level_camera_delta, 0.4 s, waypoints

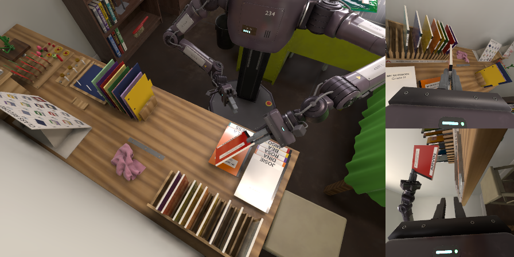R 137 912 533, 31 -11 -94, 3 99 -11, 20. L 145 673 267, -83 50 -26, -51 -48 71, 6. Base. Camera 950, -7 90 43, 100 8 0

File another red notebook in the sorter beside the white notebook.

R520524495512506503500 L530498467474478495494 B500500500
